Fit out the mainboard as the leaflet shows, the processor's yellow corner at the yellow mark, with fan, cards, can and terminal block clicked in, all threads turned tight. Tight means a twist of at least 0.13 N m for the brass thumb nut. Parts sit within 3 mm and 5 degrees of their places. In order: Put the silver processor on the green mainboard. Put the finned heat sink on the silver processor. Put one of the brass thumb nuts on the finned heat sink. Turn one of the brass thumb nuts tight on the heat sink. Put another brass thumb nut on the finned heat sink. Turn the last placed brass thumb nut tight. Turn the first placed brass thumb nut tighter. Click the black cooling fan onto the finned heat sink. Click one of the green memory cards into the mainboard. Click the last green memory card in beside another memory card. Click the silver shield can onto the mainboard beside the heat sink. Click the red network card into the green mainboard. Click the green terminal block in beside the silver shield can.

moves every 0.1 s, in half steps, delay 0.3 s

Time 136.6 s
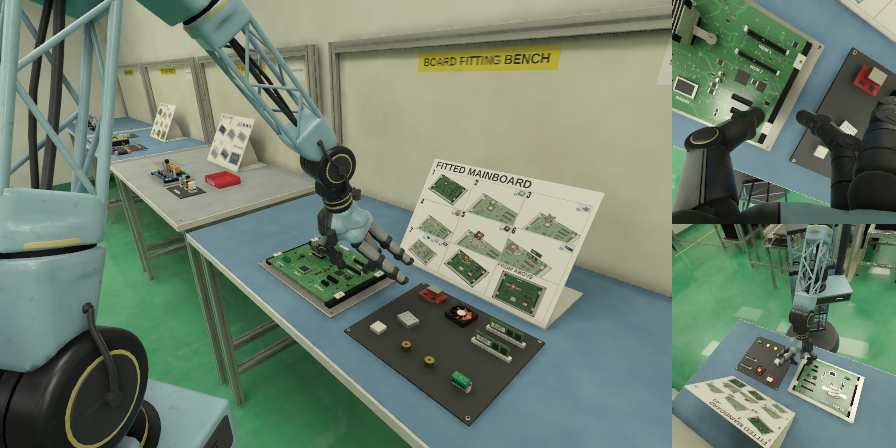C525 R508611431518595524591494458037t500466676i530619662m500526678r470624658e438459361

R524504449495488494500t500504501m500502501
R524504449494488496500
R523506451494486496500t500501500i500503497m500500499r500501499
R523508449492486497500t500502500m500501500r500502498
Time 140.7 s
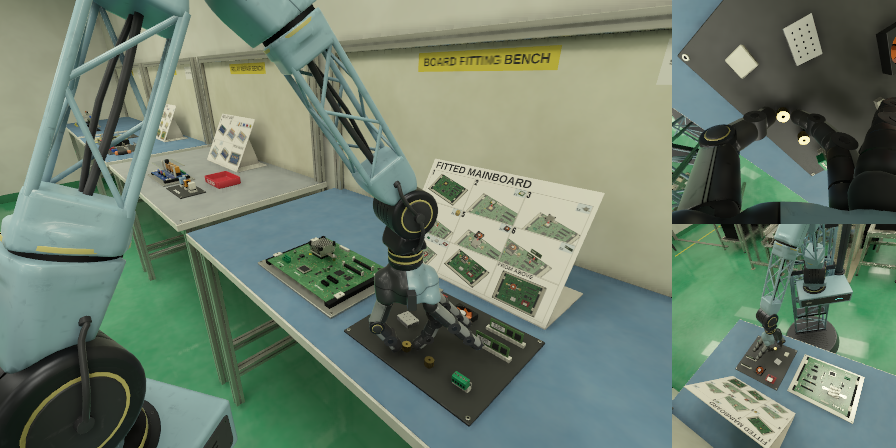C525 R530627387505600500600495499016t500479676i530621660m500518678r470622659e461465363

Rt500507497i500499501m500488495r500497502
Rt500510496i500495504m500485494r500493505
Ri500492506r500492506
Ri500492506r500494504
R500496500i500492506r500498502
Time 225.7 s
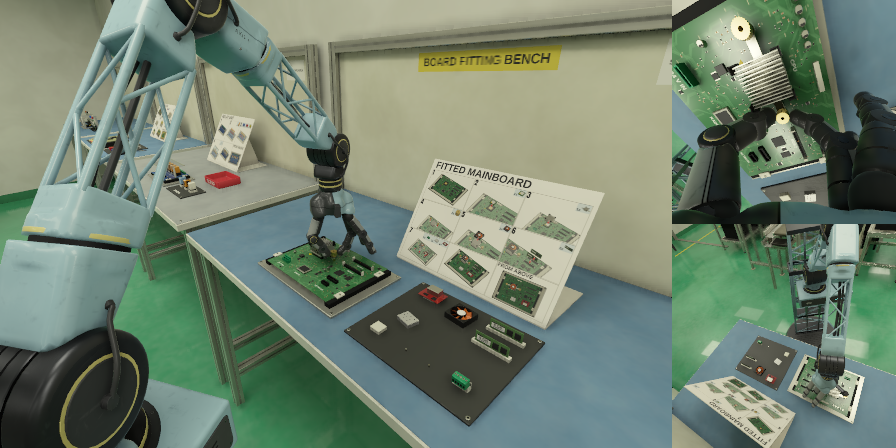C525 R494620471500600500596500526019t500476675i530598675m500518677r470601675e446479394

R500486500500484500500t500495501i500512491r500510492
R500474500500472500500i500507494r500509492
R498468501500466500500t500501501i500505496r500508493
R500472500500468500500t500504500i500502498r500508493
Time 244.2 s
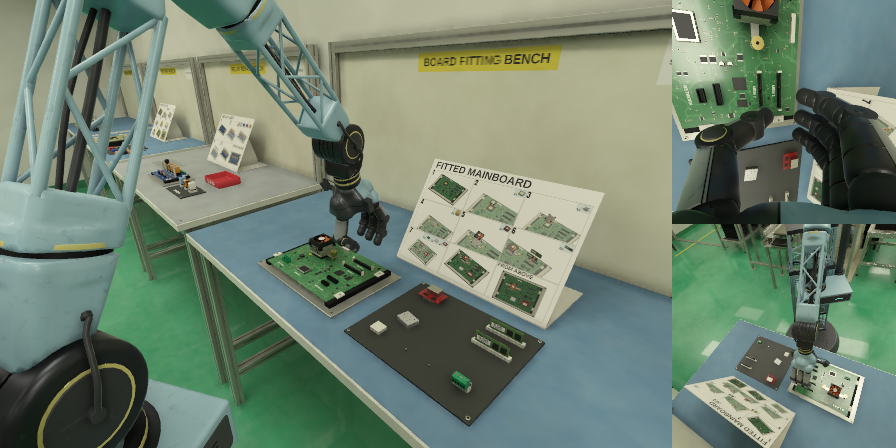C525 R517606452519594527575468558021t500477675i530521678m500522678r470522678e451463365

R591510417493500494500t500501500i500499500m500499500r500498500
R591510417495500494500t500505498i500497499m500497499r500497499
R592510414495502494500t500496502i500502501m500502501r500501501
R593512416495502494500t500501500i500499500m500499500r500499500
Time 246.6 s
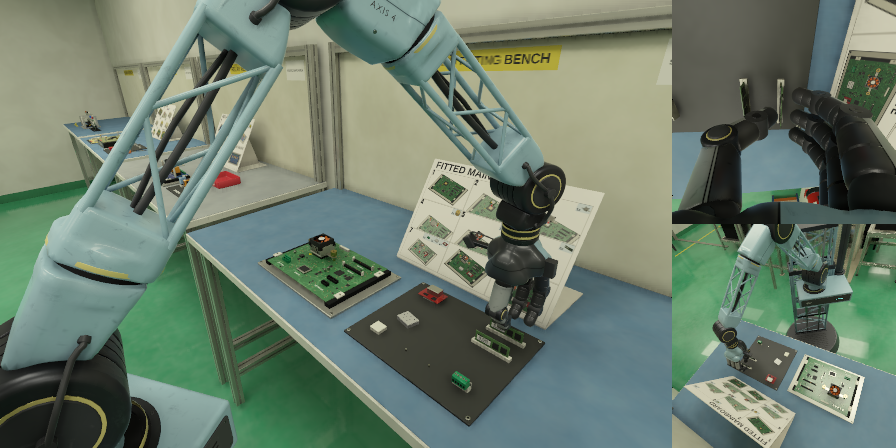C525 R581621394508599506577490563016t500480676i530518678m500518678r470518678e491478358

R498512501
R500508500
R500504500
R500502500
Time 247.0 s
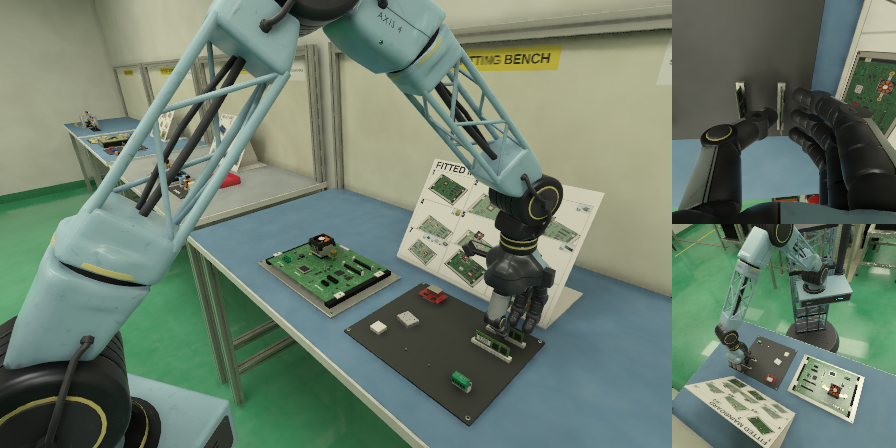C525 R581624394508599506577490563016t500480676i530518678m500518678r470518678e492480359

Rt500502500i500498500m500498500r500498500
Rt500505500i500495500m500495500r500495500
Rm500495500
Rt500505500i500495500m500495500r500495500
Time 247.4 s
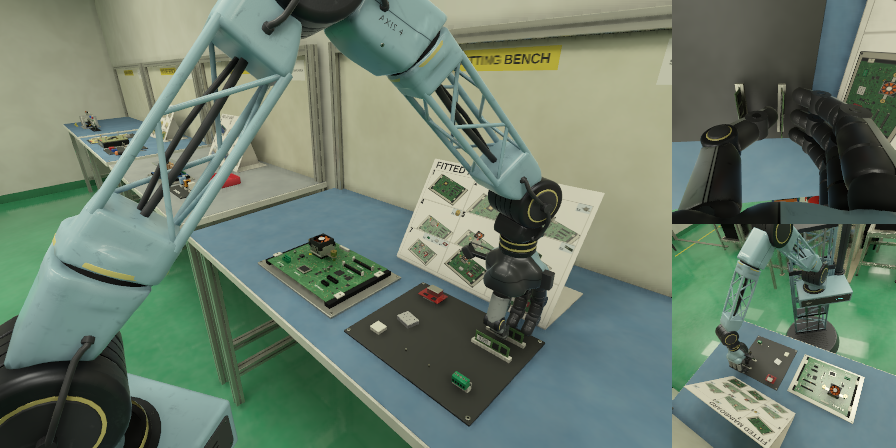C525 R581625394508599506577490563015t500480676i530518678m500518678r470518678e493480359

Rt500505500i500495500m500495500r500495500
Rt500505500i500495500m500495500r500495500
Rt500505500i500495500m500494500r500495500
Rt500504498i500498499m500498499r500498499
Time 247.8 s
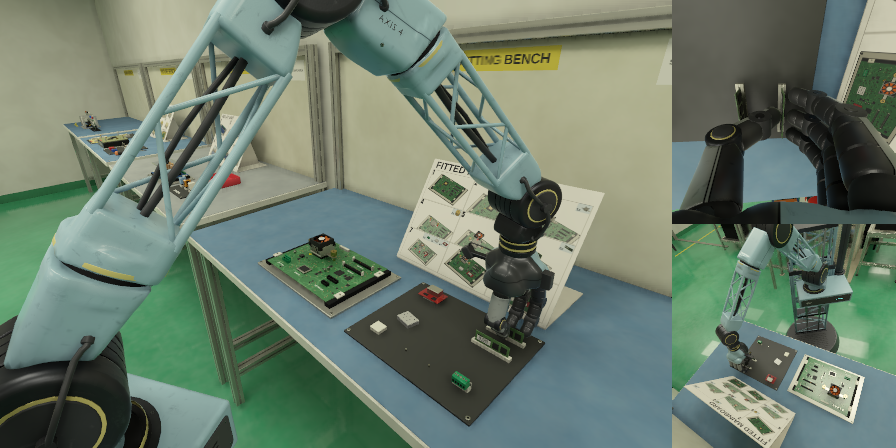C525 R581625394508599506577490563004t500485676i530512678m500513678r470513678e493480359

Rt500512494i500494497m500494497r500494497
Rt500521489i500490495m500490495r500490495
Rt500523488i500489495m500488495r500488495
Ri500489495m500488495r500488495
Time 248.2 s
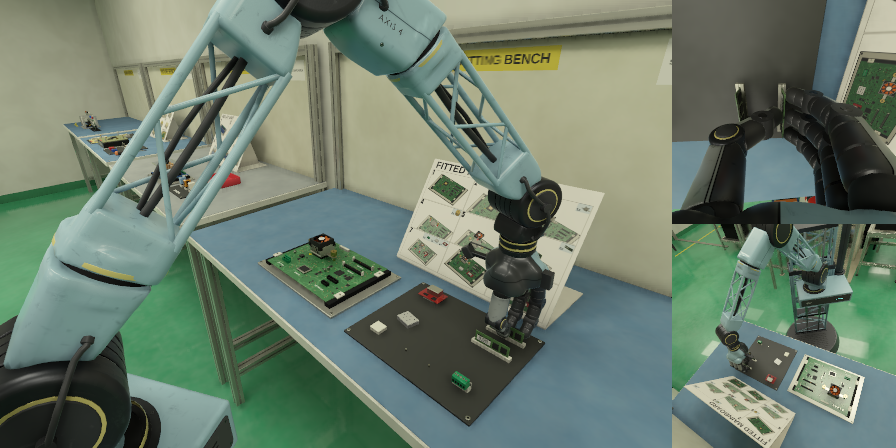C525 R581625394508599506577490563000t500487676i530510678m500510678r470510678e493480359

hold
R500496500
R500492500
R500484500
R500480500
R500474500
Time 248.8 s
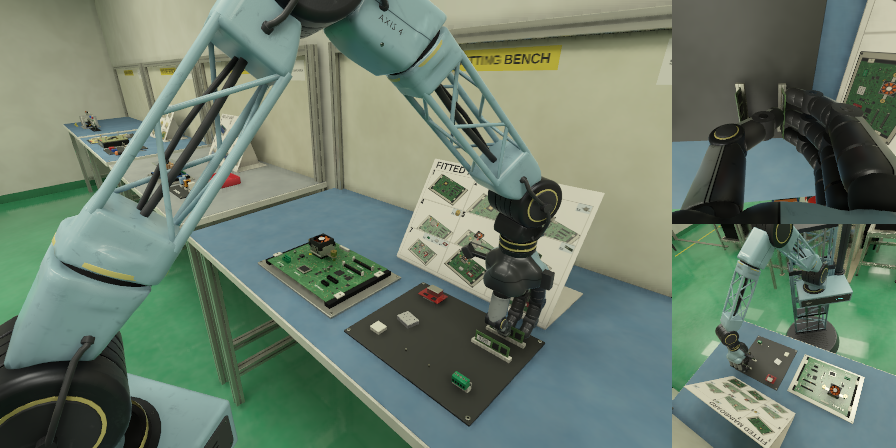C525 R581624394508599506577490563000t500488675i530509677m500509678r470509678e492480359

R500472500
R500480500
hold
hold
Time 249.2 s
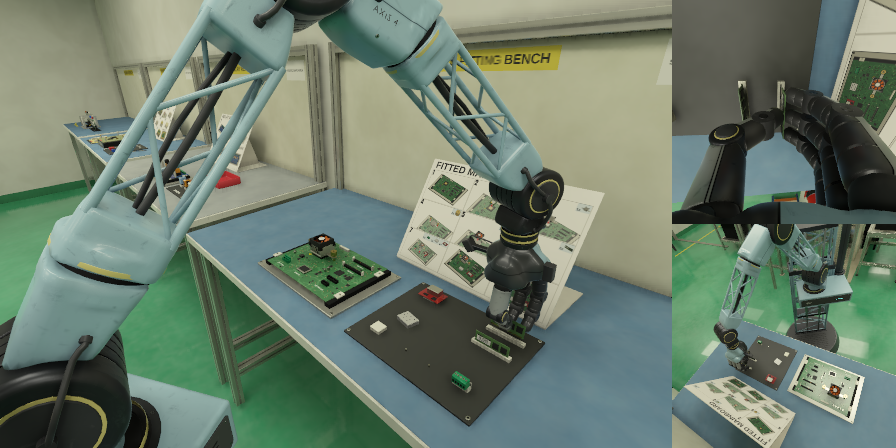C525 R581619394508599506577490563000t500488675i530509677m500509678r470509678e490478358

hold
hold
R486490509502500495500
R470482521505500487500
R445478542511500477500
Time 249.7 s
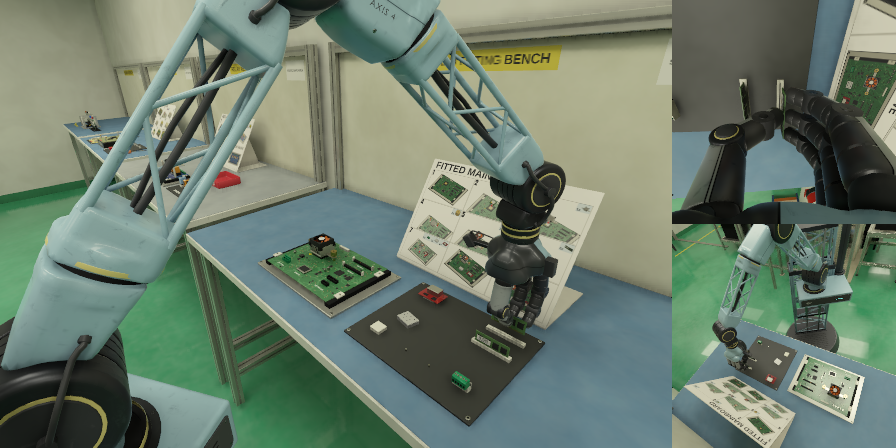C525 R581619394508599506577490563000t500488675i530509677m500509678r470509678e490477358

R424482558514500473500
R408484572515500480500
R401484580514498487500
R398488584511498495500
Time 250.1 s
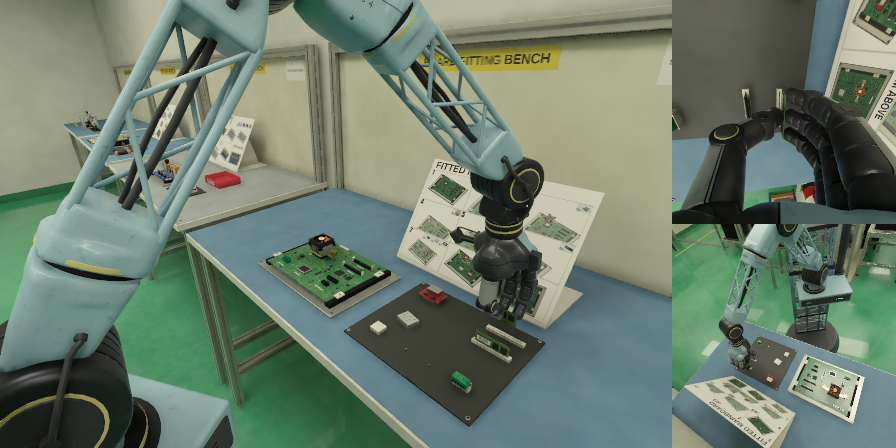C525 R574616400519598512575478562000t500488675i530509677m500509678r470509678e478470357

R399490586507498501500
R399492586505498506500
R399494586506498508500
R399498586506498508500
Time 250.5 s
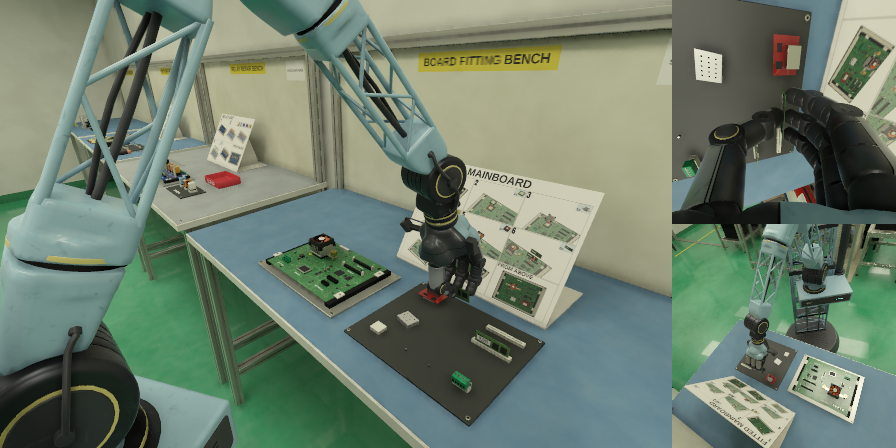C525 R553613416527594520573467560000t500488675i530509677m500509678r470509678e464465359

R397498586503498507500
R399500586498498510500
R402500587493500512500
R410506580485500514500
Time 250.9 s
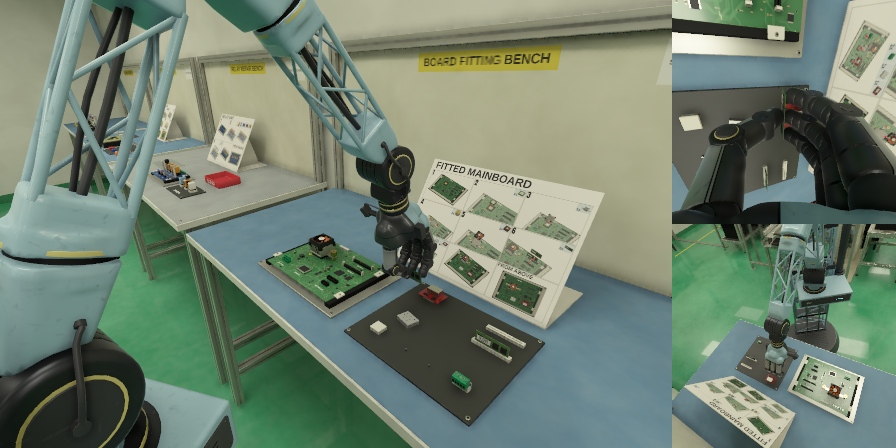C525 R532612434522595524573468560000t500488675i530509677m500509678r470509678e455464363

R422510573480500514500
R444518551483500510500
R467522529489500505500
R485516511495500503500
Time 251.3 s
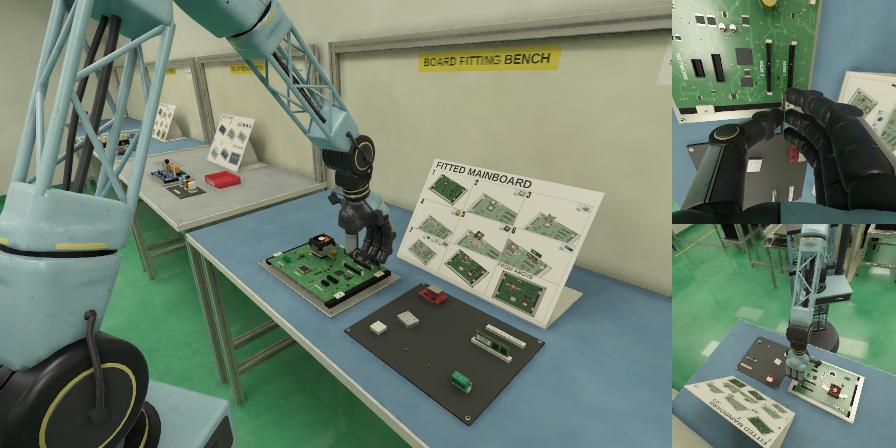C525 R512612451514598517576478562000t500488675i530509677m500509678r470509678e448467374

hold
hold
hold
R500502500499500498500
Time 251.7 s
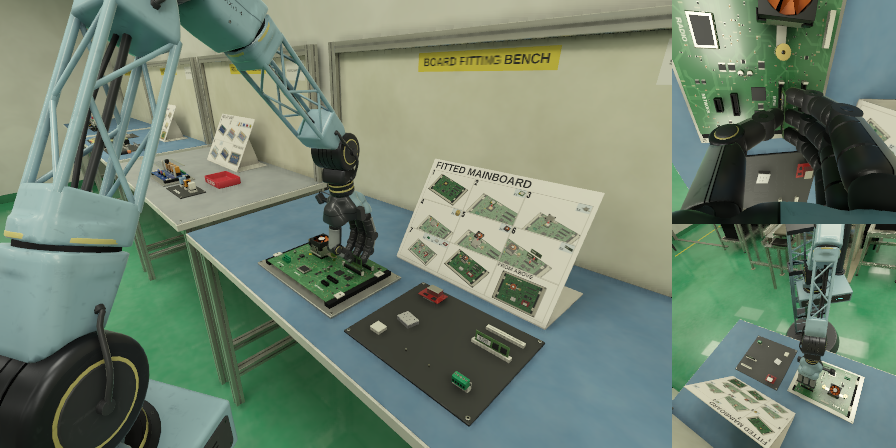C525 R506616456511599509576486563000t500488675i530509677m500509678r470509678e447470380

R498502501498500496500
R498504501
R502506499
R504508498
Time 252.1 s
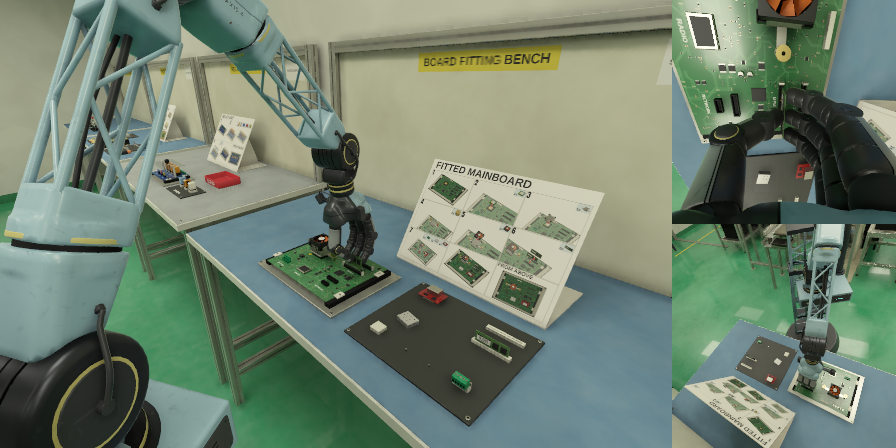C525 R506616456511599509576486563000t500488675i530509677m500509678r470509678e446470381

R500508500
R498506501
R500506500
R502508499
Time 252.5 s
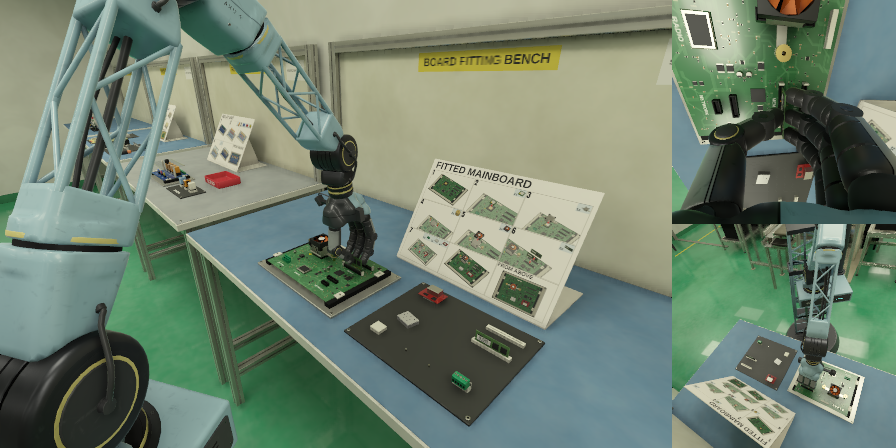C525 R506617456512599509576485563000t500488675i530509677m500509678r470509678e447470381

R500508500
R500506500
hold
hold
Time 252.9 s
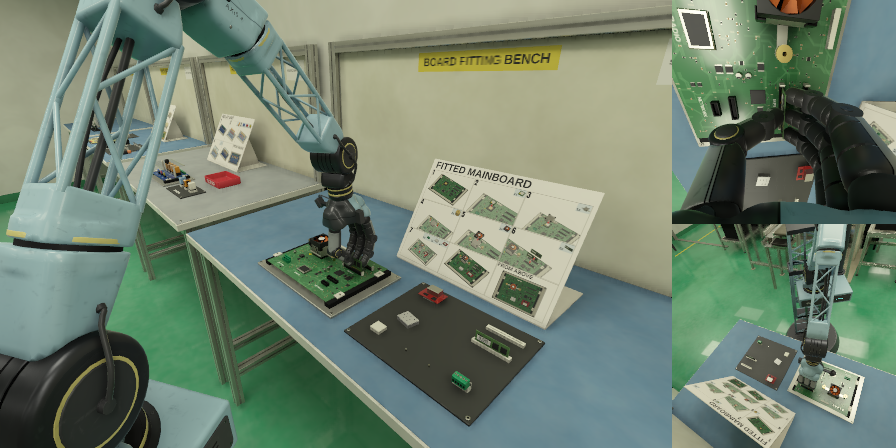C525 R506618457512599509576485563000t500489675i530509677m500509678r470509678e447471382

R500496500
R500490500
R500486500
R498484501
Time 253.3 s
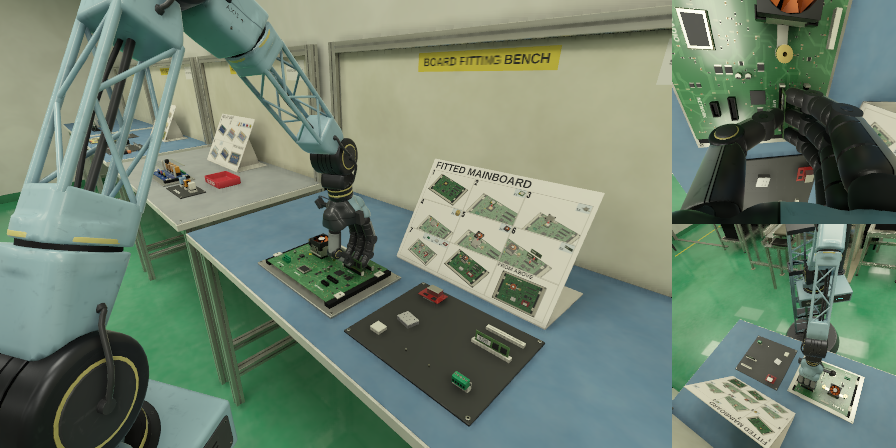C525 R506619457512599509576485563000t500489675i530509677m500509678r470509678e447471382

hold
hold
R500502500
R499504498
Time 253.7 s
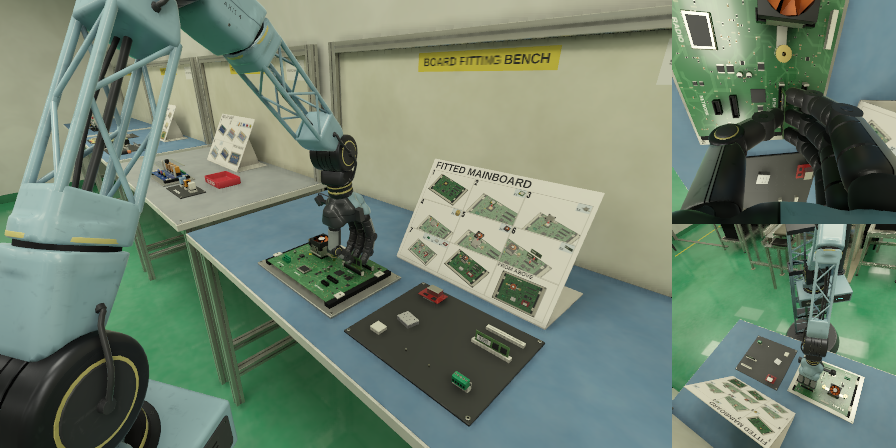C525 R506616457512599509576485563000t500488675i530509677m500509678r470509678e446470381

R499506498
R500506500
R500506500
R500508500
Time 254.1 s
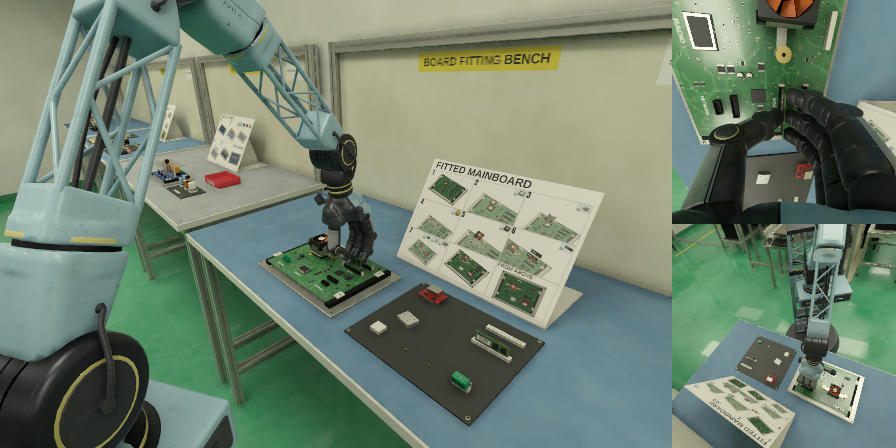C525 R506617457512599509576485563000t500488675i530509677m500509678r470509678e446470381

R502508499
R500508500
hold
hold
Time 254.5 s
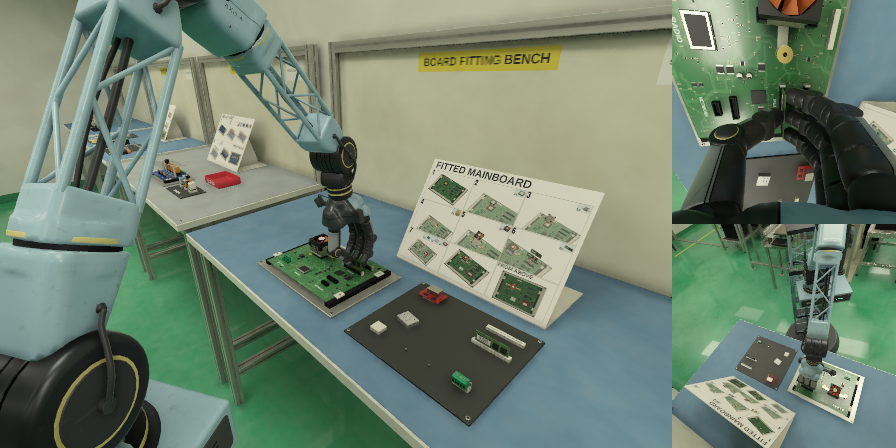C525 R506618456512599508576485563000t500489675i530509677m500509678r470509678e447471382

hold
R500508500501500502500
R503514501502500504500
R503516501
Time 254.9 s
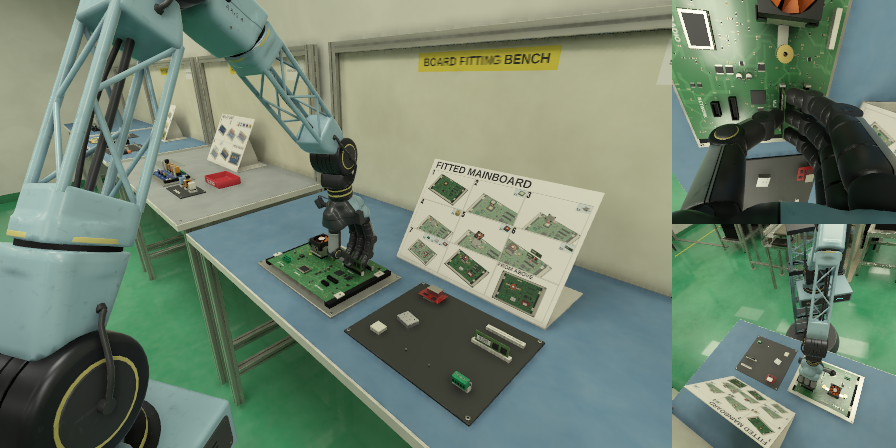C525 R506619456512599509576485563000t500489675i530509677m500509678r470509678e447471382

R500518500
R500522500
R500522500
R500516500501500502500
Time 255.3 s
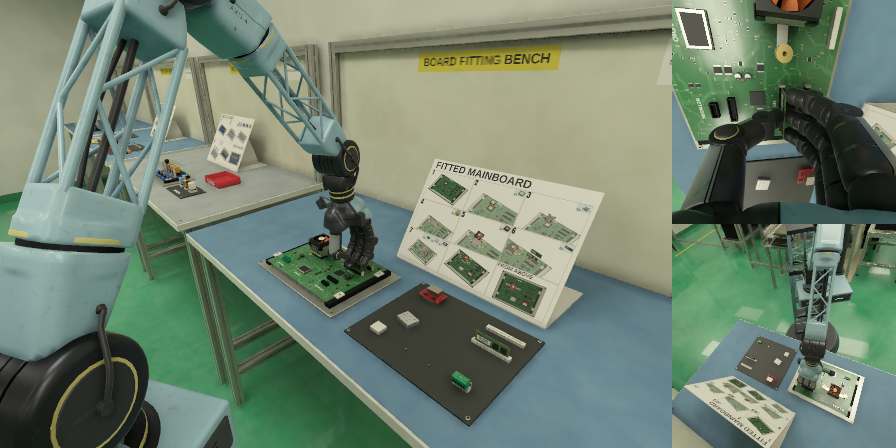C525 R506620456511599509576486563000t500489675i530509677m500509678r470509678e448471382

hold
hold
R500518500500500500500
R500520500
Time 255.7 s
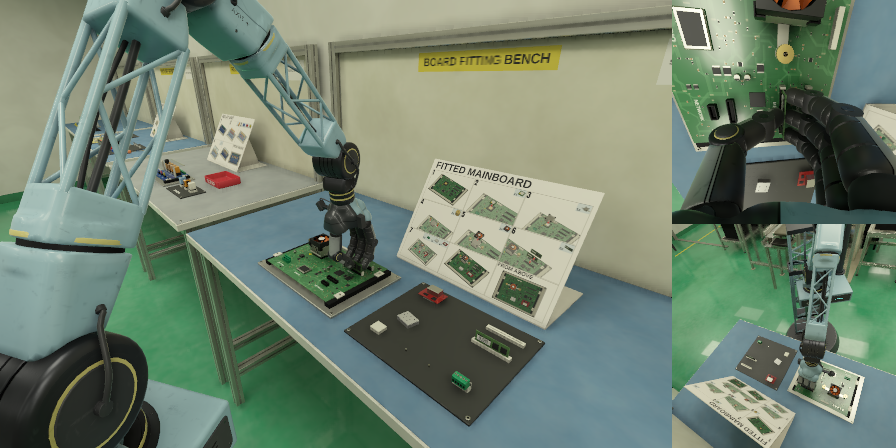C525 R506621457510599510576486563000t500489675i530509677m500509678r470509677e449472382

hold
hold
R500514500
R500506500
R500500500
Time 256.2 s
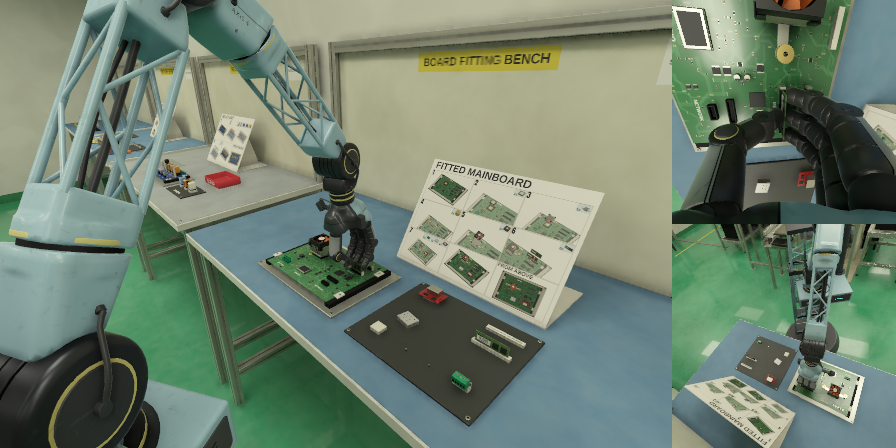C525 R506621457511599510576485563000t500489675i530509677m500509678r470509677e449472382

R500496500
R500496500
R500496500
hold
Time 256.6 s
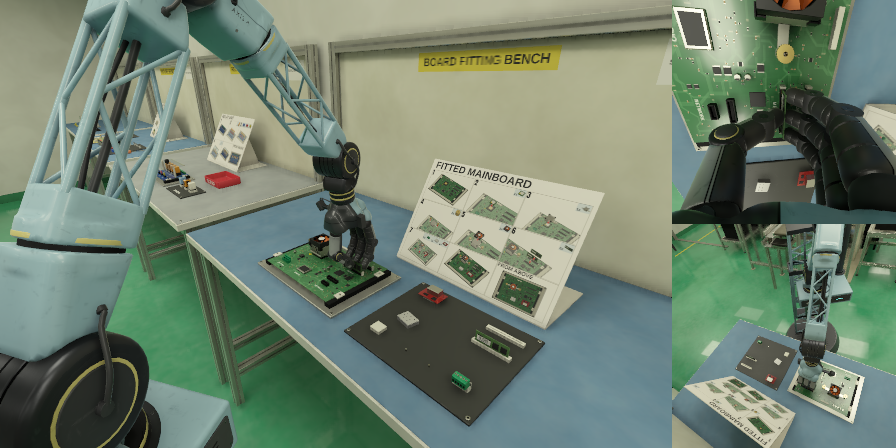C525 R506620456510599510576486563000t500489675i530509677m500509678r470509678e449472382

hold
Rt500511495i500494498m500494498r500494498
Rt500501500i500499500m500499500r500499500
Rt500499500i500501500m500501500r500501500
hold
Rt500500499i500501499m500501499r500501499
Rt500500499i500501499m500501499r500501499
Rt500500499
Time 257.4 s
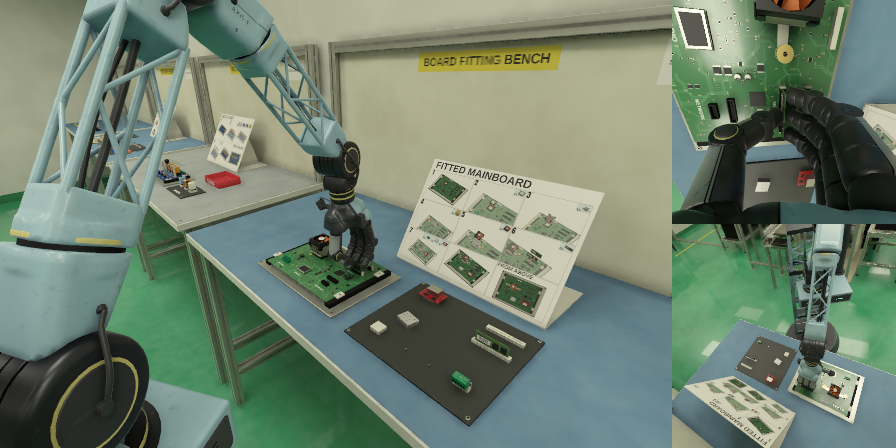C525 R506620457510599510576486563002t500486676i530511678m500511678r470511678e449471382

Ri500501500
R500498500
R500496500
R500490500
R500482500
R500476500
R499472498
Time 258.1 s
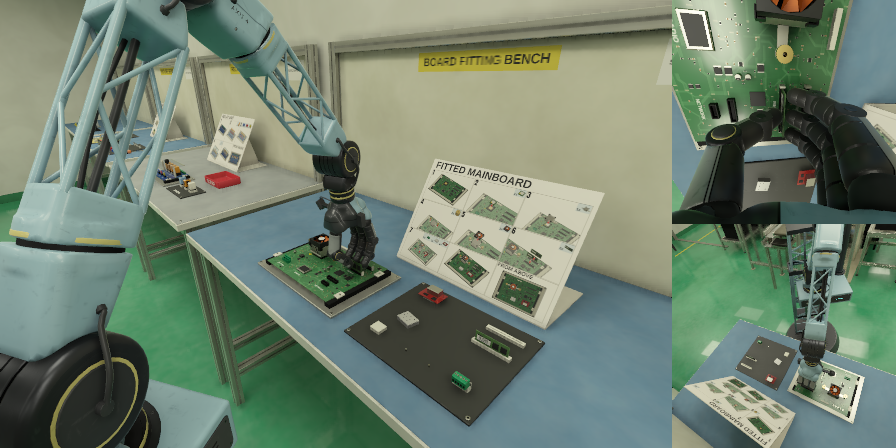C525 R506619457510599510576486563003t500486675i530512677m500512677r470512677e448471381

R499476498m500501500
R500486500t500499501r500501501
Ri500501501m500501501
hold
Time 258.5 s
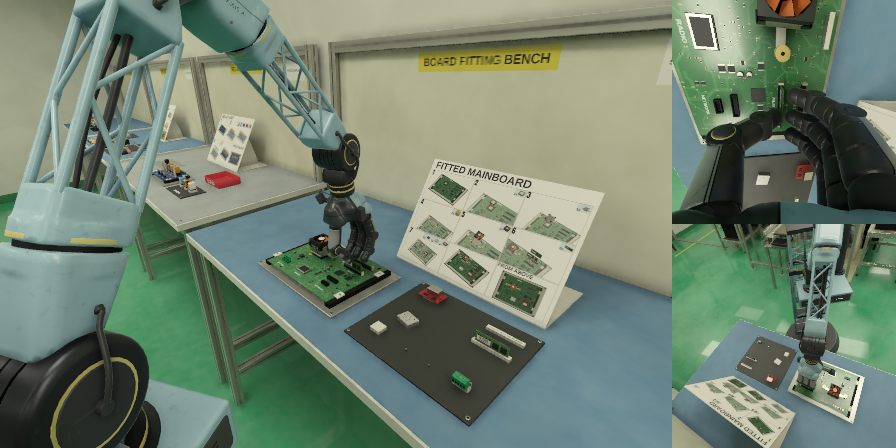C525 R506614456510599510576485563003t500486675i530512677m500512677r470512677e447469378

hold
hold
R510494489504500498500t500498500i500501500m500501500r500501500
R524486471509500496500t500495500i500505500m500505500r500505500
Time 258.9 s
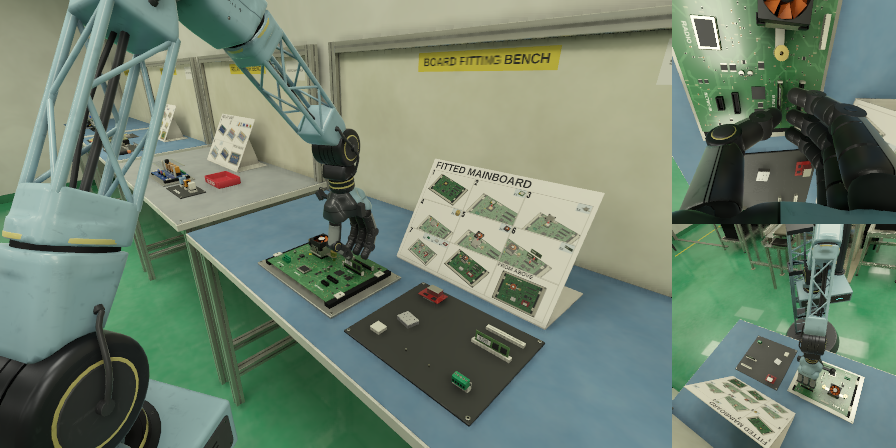C525 R506613456510599510576486563005t500485676i530513678m500513678r470513678e447469378

R543484446516500492500
R559488428519500489500t500496500
R574494414516500488500r500502500
R582496406510500489500
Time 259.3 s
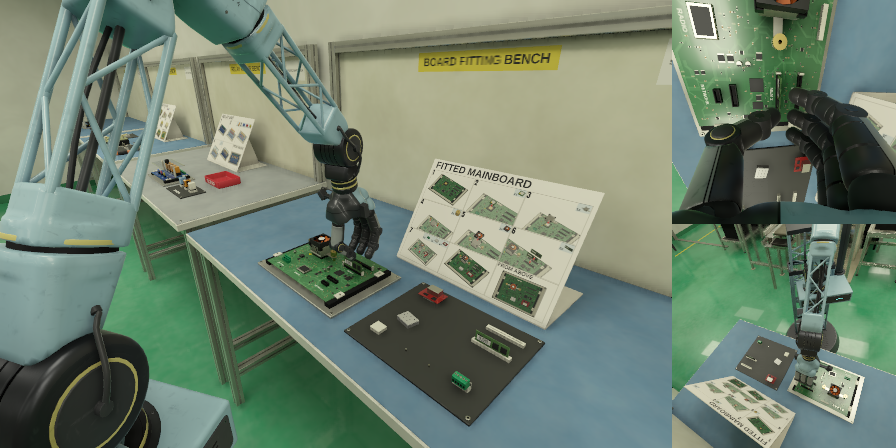C525 R511611451513598516576480562011t500482676i530516678m500516678r470516678e448466372

R586498402502500490500t500499500
R586500402497502493500
R586502402495502494500
R587504403495502494500
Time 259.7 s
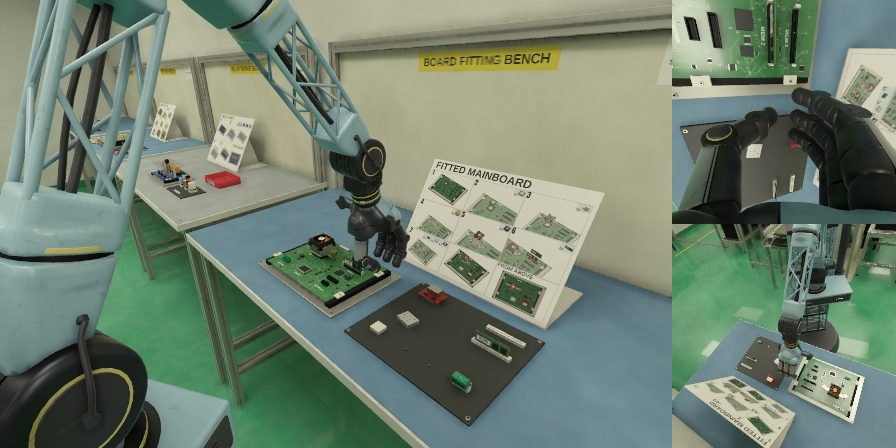C525 R527610433521595523574469560015t500480676i530518678m500518678r470518678e454462360

R587506403493502494500
R587508403492502497500
R587510403490502502500
R588512405488502508500
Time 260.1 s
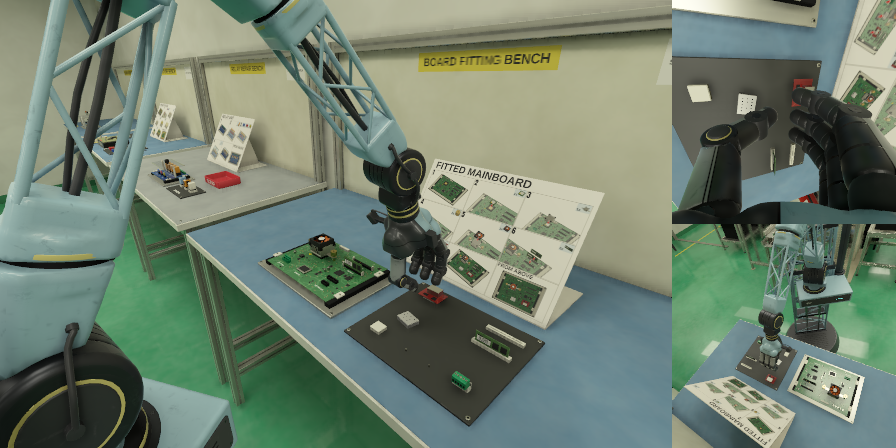C525 R545611413525595520573468561016t500479676i530518678m500518678r470518678e461462354

R582516412486500518500
R573518425485500525500
R552522447488500521500
R529524468493500512500
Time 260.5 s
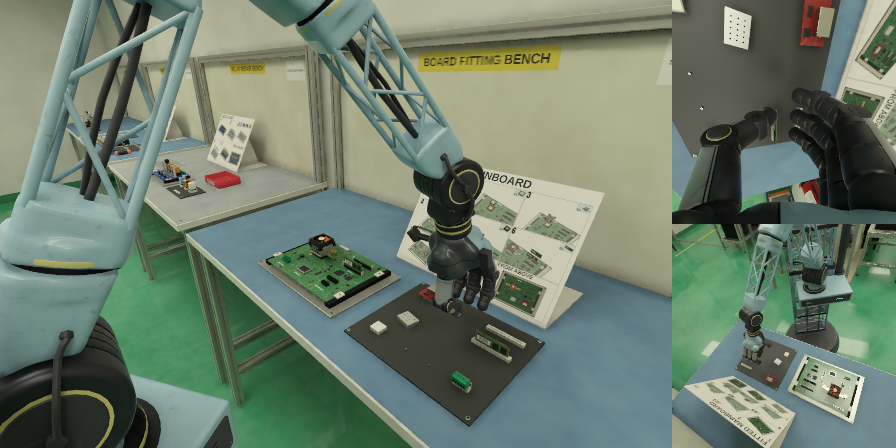C525 R563614393519597512575477562016t500479676i530518678m500518678r470518678e473465351

R510516489496500506500
R503506496
hold
hold
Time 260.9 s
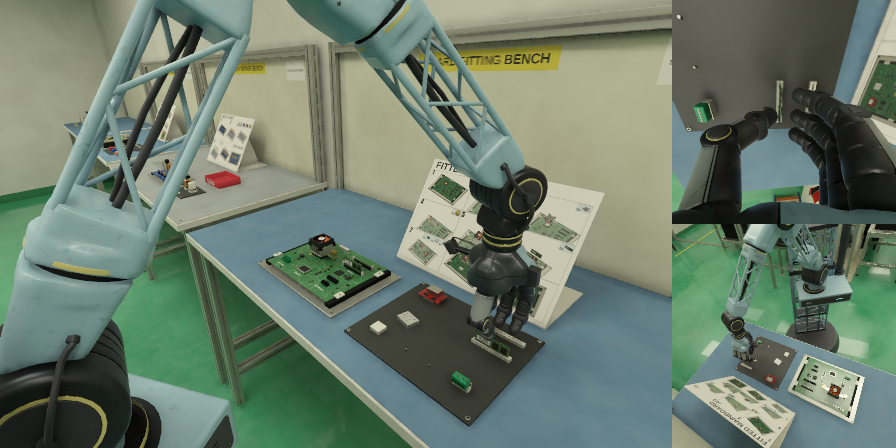C525 R570618385508599507577490563016t500479676i530518678m500518678r470518678e483471352

hold
R500500500
R502504499
R503512496
R503520496
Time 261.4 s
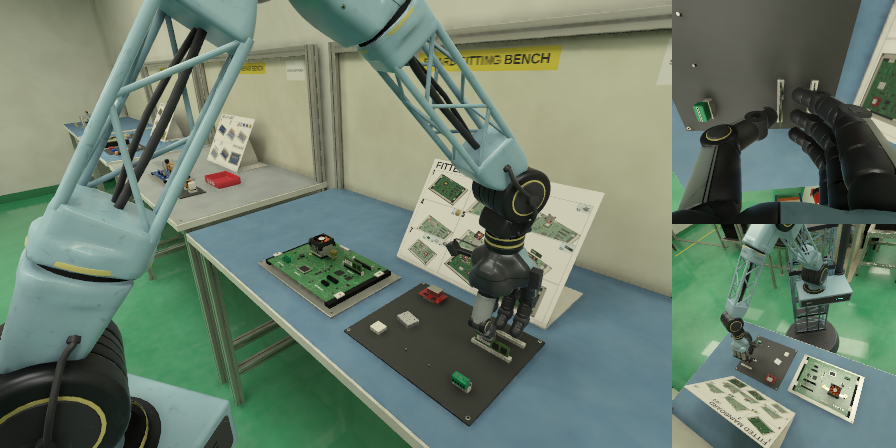C525 R570618385508599506577490563016t500479676i530518678m500518678r470518678e483471352

R502524499
R500522500
R500518500
R499512498
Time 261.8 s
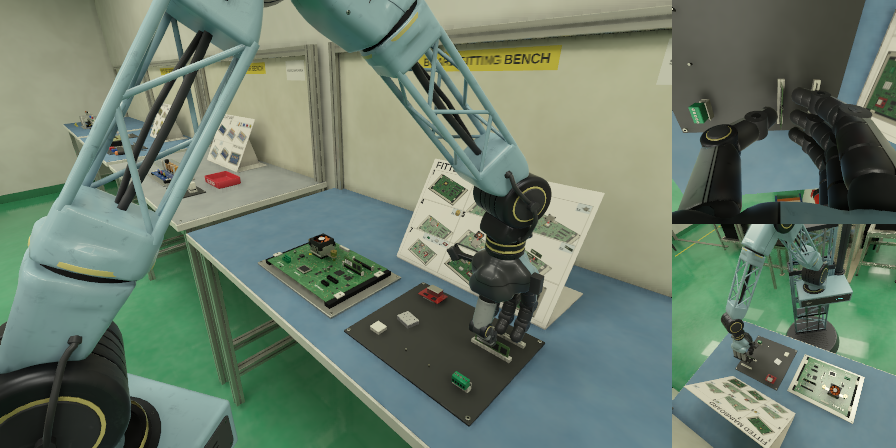C525 R571621385508599506577490563016t500479676i530518678m500518678r470518678e485473353

R500508500
R500506500
hold
hold
